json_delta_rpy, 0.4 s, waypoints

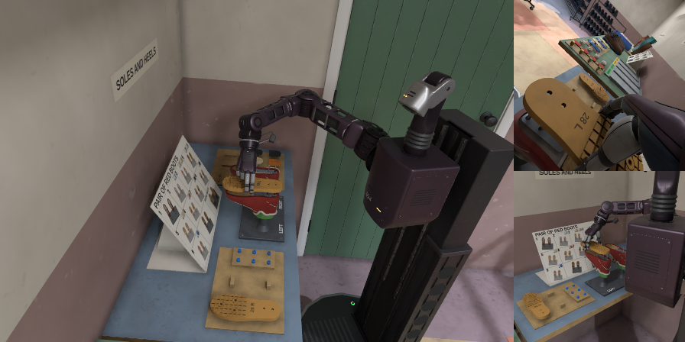R 450 -220 978, 1 0 -100, 26 97 0, 69, tips 13 -4 105, 20 76 106, 5 79 105, -8 34 48, -18 34 43. Base. Camera 669 707 1676, -21 -80 -56, -98 21 6

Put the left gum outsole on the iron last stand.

{"arm": {"position": {"x": -4.9, "y": -16.6, "z": -13.6}, "rotation": {"roll": 0.1, "pitch": -0.1, "yaw": 0.2}, "grip": 0.67, "thumb": {"thumb_x": 0.0, "thumb_y": 14.5, "thumb_z": 1.9}, "index": {"index_x": -0.6, "index_y": -8.2, "index_z": 0.2}, "middle": {"middle_x": 0.0, "middle_y": -8.4, "middle_z": -0.3}, "ring": {"ring_x": -0.1, "ring_y": 0.1, "ring_z": -0.2}, "little": {"little_x": 0.3, "little_y": 0.0, "little_z": 0.0}}, "base": {"forward": 0.1, "left": -0.1, "turn_left": 0.0}}
